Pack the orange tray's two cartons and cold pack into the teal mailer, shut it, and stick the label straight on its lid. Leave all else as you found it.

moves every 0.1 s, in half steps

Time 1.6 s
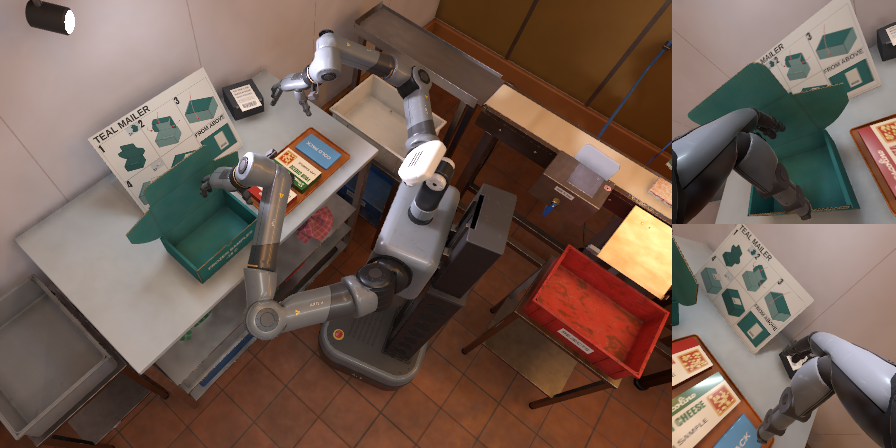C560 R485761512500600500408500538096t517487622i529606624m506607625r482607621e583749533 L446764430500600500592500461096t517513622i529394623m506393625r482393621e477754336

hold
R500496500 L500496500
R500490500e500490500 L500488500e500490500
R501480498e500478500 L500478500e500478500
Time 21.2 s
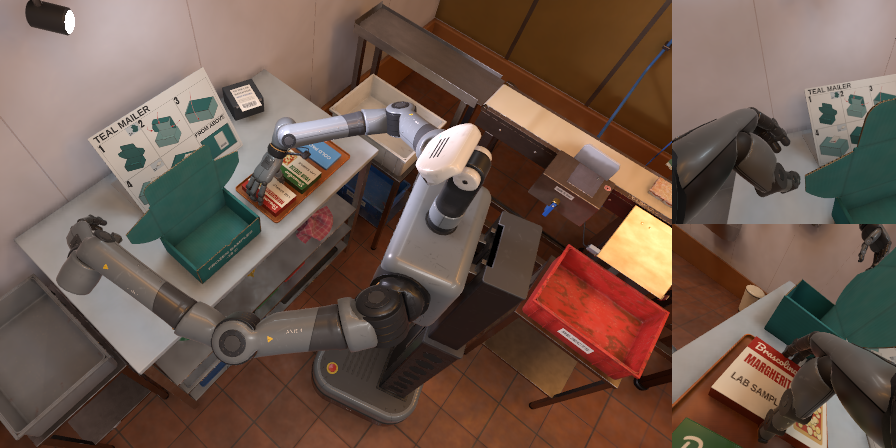C560 R470812464502600492434496425095t516488622i528600624m506600624r483600621e568743488 L376753390521583551580515442040t517481624i526425625m506425625r485424621e467723317

R500478500
R501454498499504502500t503545503i498475501r500494501
R506432494499510502500
R516410482500528500500
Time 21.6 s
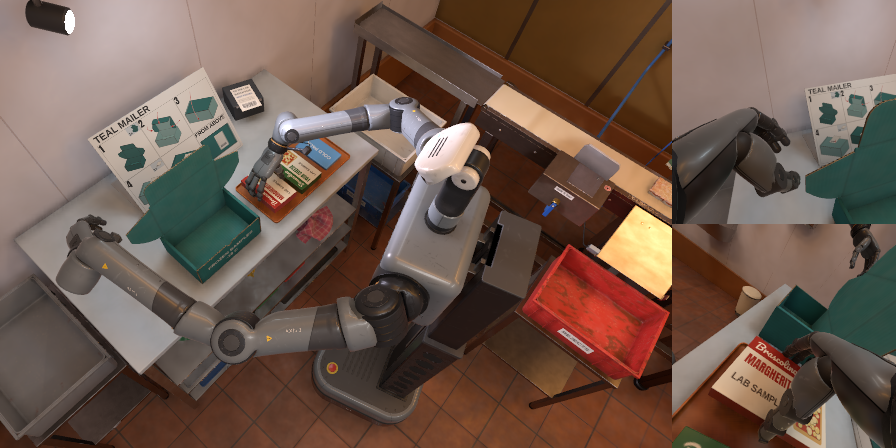C560 R470803463502600492432495427095t516488622i528600624m506600624r483601621e571739490 L376754390522584551580515442040t517481624i526425625m506425625r485424621e467723317

R523400467498548499500
R513410449498558499500t504545503r500494501
R492426436498562499500
R461450422497566501500
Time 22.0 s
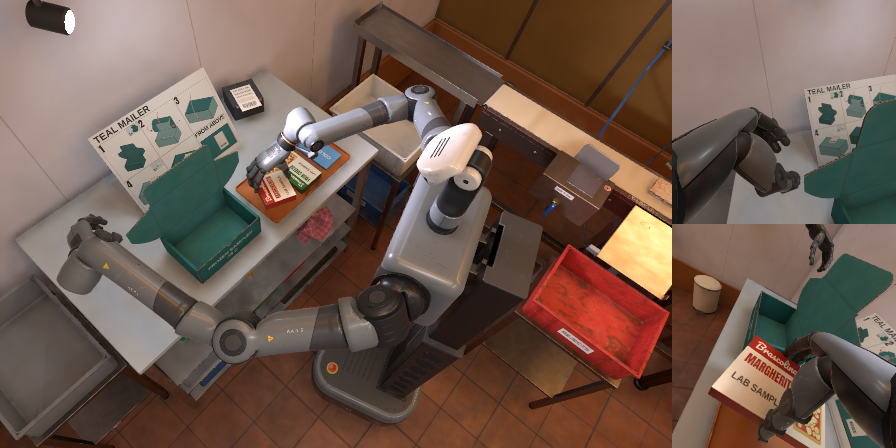C560 R472784454499600492408496460095t516488622i528600624m506600624r483600621e579732494 L377753390521584551580515442040t517481624i526425625m506425625r485424621e467723317

R431474413497570501500
R413486409497572501500
R406492412500572500500
R402496414500570500500
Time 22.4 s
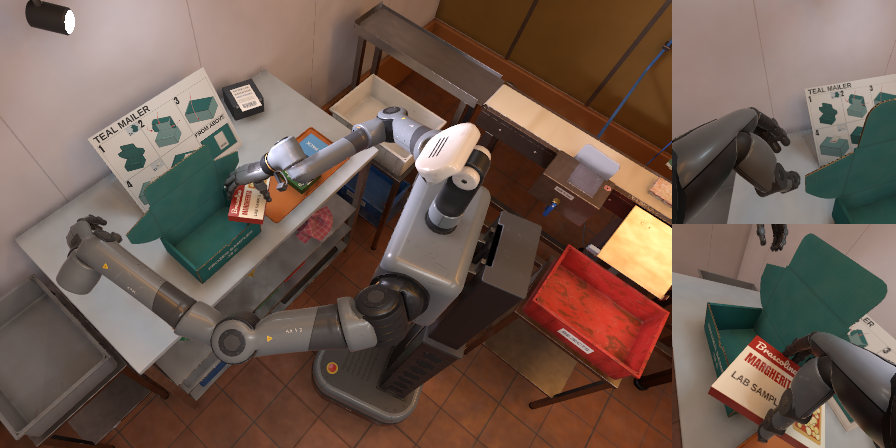C560 R455780435495600493401496513095t517488622i528600624m506600624r483600621e559747482 L376754390521584551580515442040t517481624i526425625m506425625r485424621e467723317

R399500419500570500500
R396506422500570500500
R399508428502568501500t504544503r499494501
R435506453502544501500
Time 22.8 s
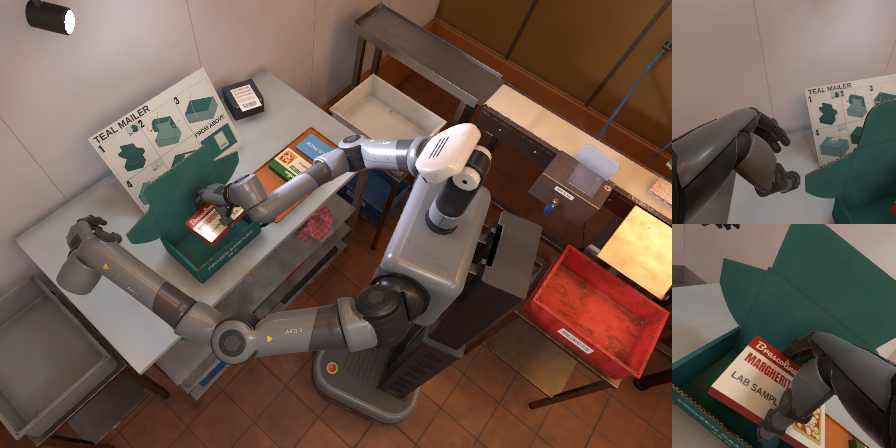C560 R432781419492600496421496561095t517488622i528600624m506600624r483600621e531749456 L376754390521584551580515442040t517481624i526425625m506425625r485424621e467723317

R478502482
Rr499495501
Rr499495501
Rr499495501
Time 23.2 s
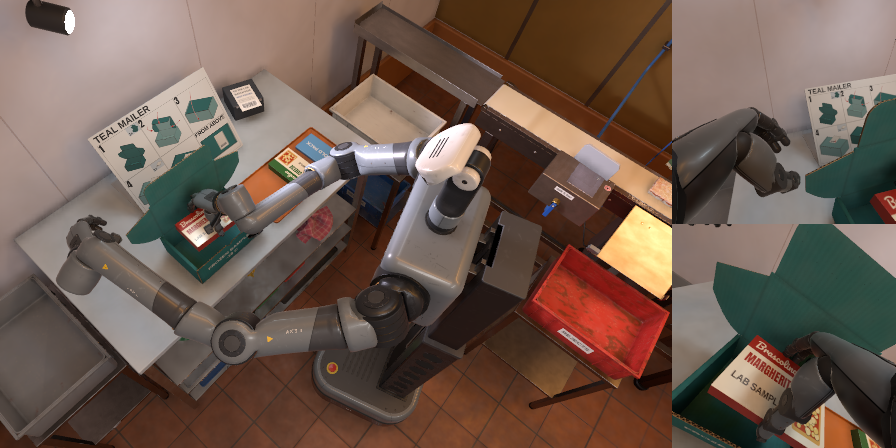C560 R430781417492600497425495566095t518488622i528600624m506600624r483600621e528748451 L376753390521584551580515442040t517481624i526425625m506425625r485424621e467723317

Rr499495501
R499500494t502544503r499495501
R499500494r499495501
Rr499495501 L503498499
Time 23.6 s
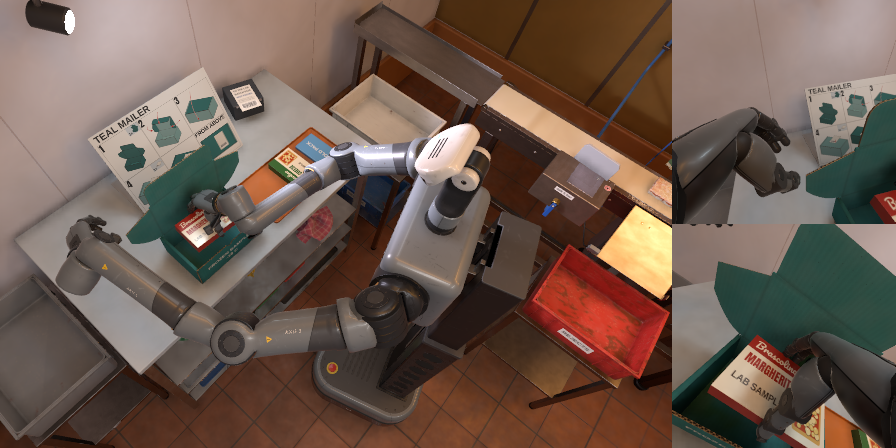C560 R429782416492600497425495566095t518488622i528600624m506600624r483600621e528749451 L376754390522583551580515442040t517481624i526425625m506425625r485424621e467723317

Rr499495501 L503498502
Ri498474501r499495501
Ri498474501r499496501 L500500500
R500502500i498474502r499496501
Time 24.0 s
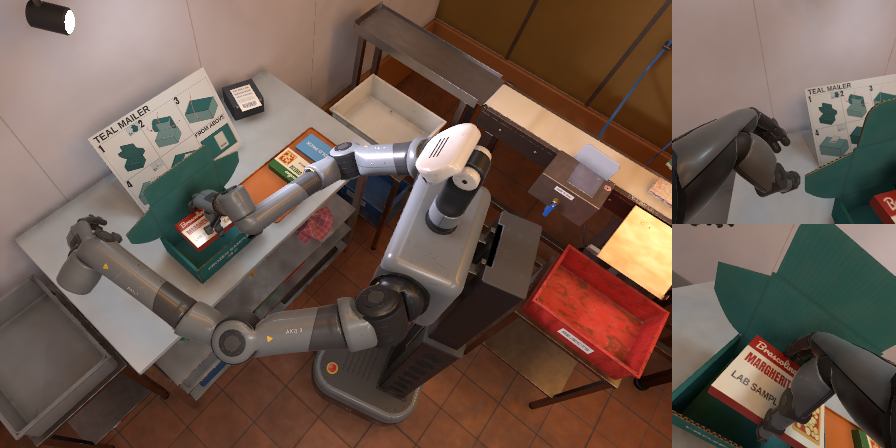C560 R429782416492600497425495566095t517488622i528600624m506600624r483600621e528748451 L376754390521584551580515442040t517481624i526425625m506425625r485424621e467723317

R501512503i499474502r499496501e500498504
R501526506i499474502r499496501
R501544510i499473502r499496501
R500564507500498500500t502544503i499473502r499496500
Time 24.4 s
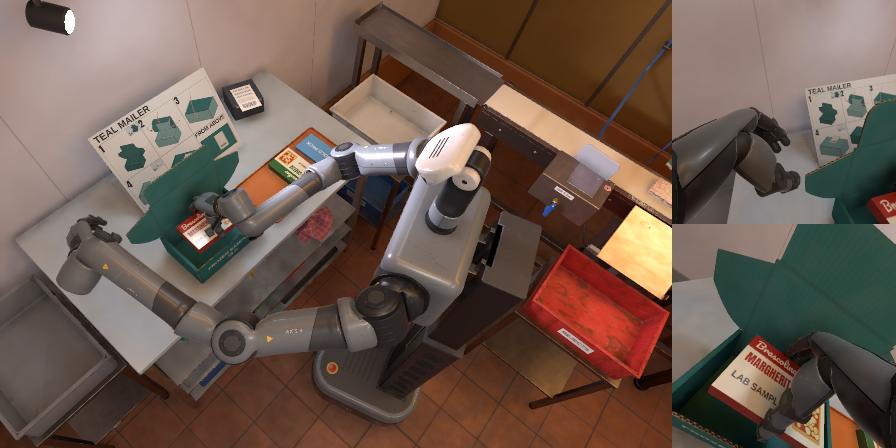C560 R429788418492600498425495566095t517488622i528600624m506600624r483601621e529750451 L376754390522584551580515442040t517481624i526425625m506425625r485424621e467723317

R501576503i499473501r499496500
R501580503i499473501r499496500
R502578501i499473501r499495501e507514488
R502566501i499474501r499495501
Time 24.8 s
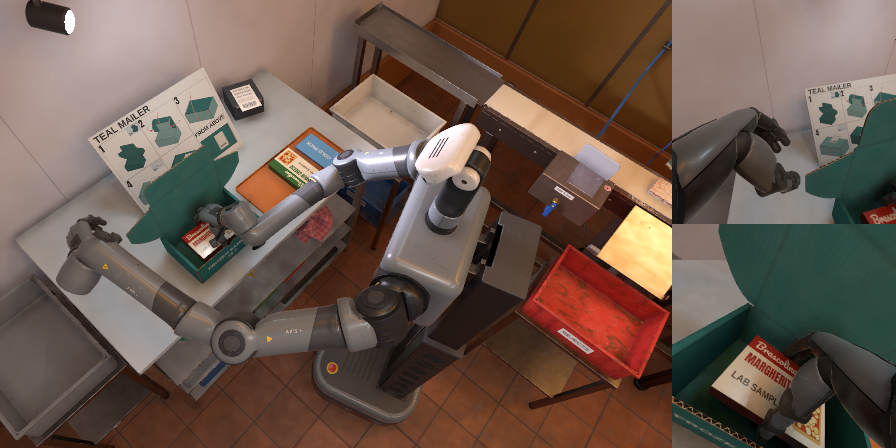C560 R429805418492600498424496565095t517488622i528600624m506600624r483600621e531754449 L376754390521584551580515442040t517481624i526425625m506425625r485424621e467723317

R502548501i499474501r499495501
R503532499500500500500t501524504i499486502m500493500r499497500
R501514498t500502500i500499500m500499500r500499500
R500506500t500499500i500501500m500501500r500501500
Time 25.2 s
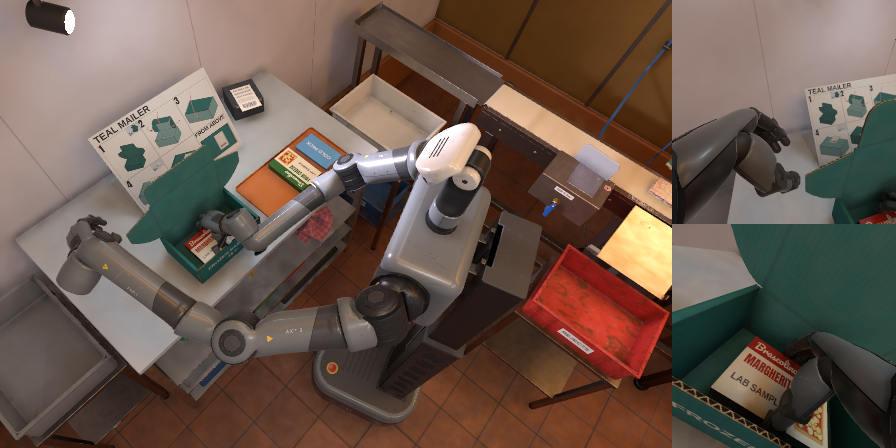C560 R429812418492600498424496565096t517487622i529600624m506601624r483601621e532755447 L376754390521584551580515442040t517481624i526425625m506425625r485424621e467723317

Rt500499499i500501500m500501500r500502500
Rt500499499i500501500m500502500r500502500
R502502501t500499499i500502500m500502500r500503500
Rt500497498i500500501m500504500r500503500
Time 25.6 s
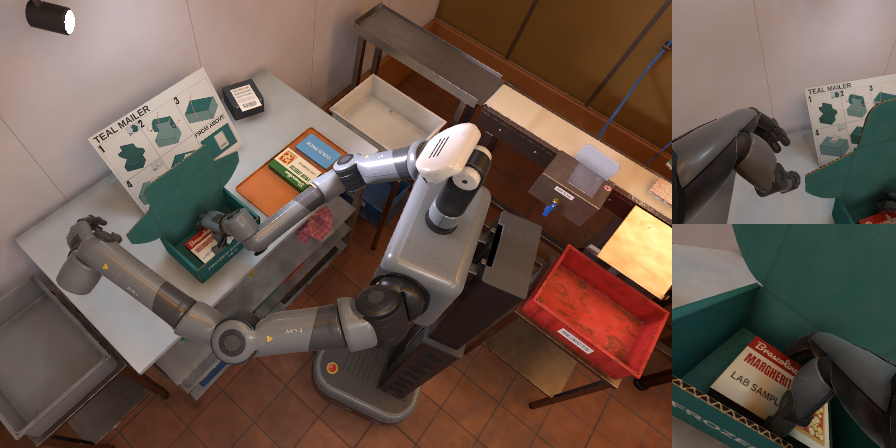C560 R429813418492600498424496565096t517484620i529603623m506603624r482603621e532756447 L376754390522584551580515442040t517481624i526425625m506425625r485424621e467723317

Ri500502501
Rt501500500m500502500
Rt500503502r500501500
Rt500505503
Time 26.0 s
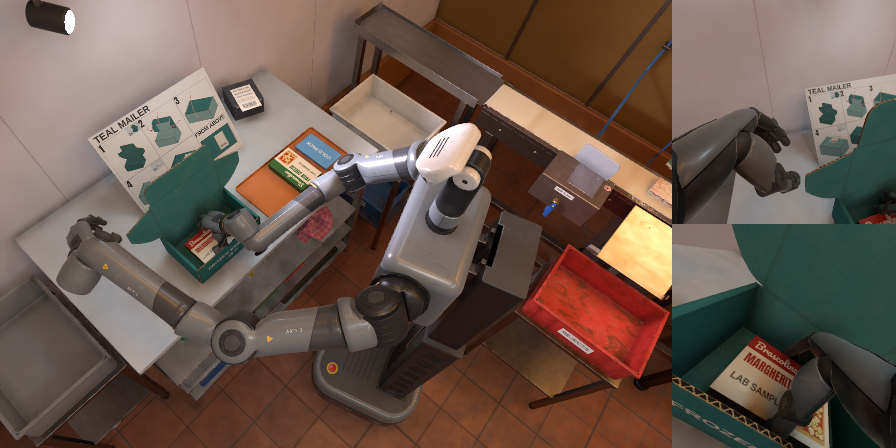C560 R429813418492600498424495565096t517483620i529605624m506606624r482606621e532756447 L376754390521584551580515442040t517481624i526425625m506425625r485424621e467723317

R502498501
hold
Rt500503501
Rt500503501
Rt500503501i500501499
R500498500i500502499r500501500
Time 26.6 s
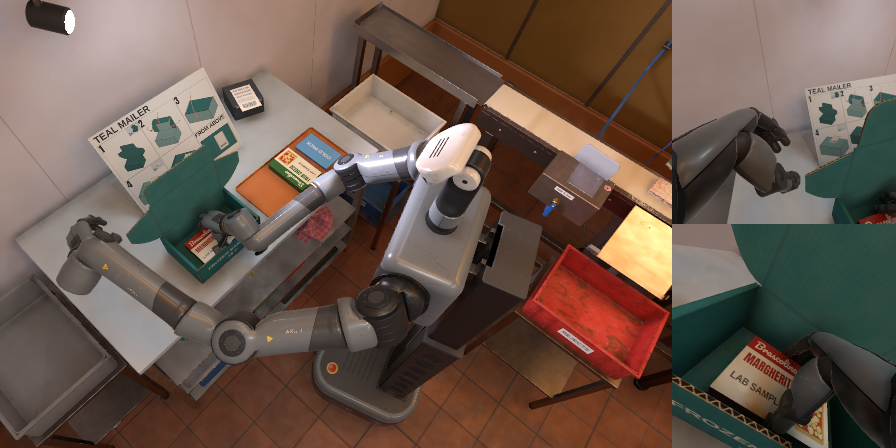C560 R430813418492600498424496565096t517485621i529605624m506606624r482606621e532756447 L376754390521583551580515442040t517481624i526425625m506425625r485424621e467723317

R500486500t500501500i501510495m500504499r500504498
R500470500t500501499i501511494
R502440501t500499499i501507496r500503499
R502414501t500498499i500502499e491478523
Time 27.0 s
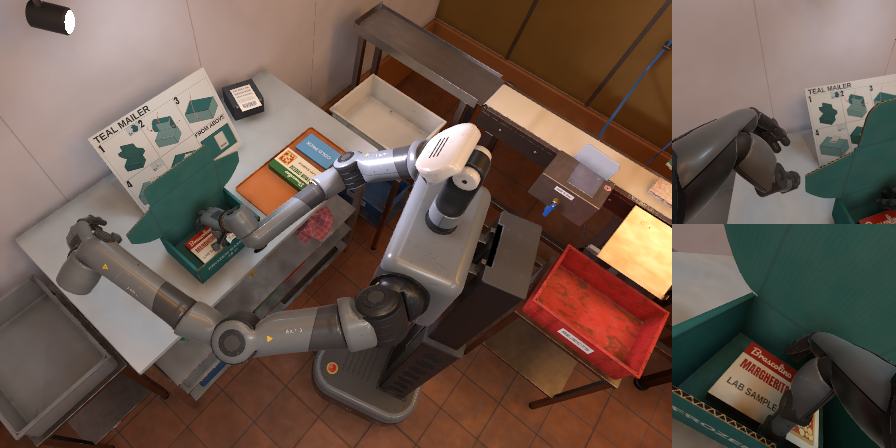C560 R430806418492600498424495565096t517486621i530610622m506610623r482610619e532755449 L376754390522583551580515442040t517481624i526425625m506425625r485424621e467723317

R502398501e486472522
R508400502501498498500t500497499i500504498m500502499r500501499e490474524
R539422521501482498500t500497498i501506497m500503498r500502499
R576454544500464500500t500497499
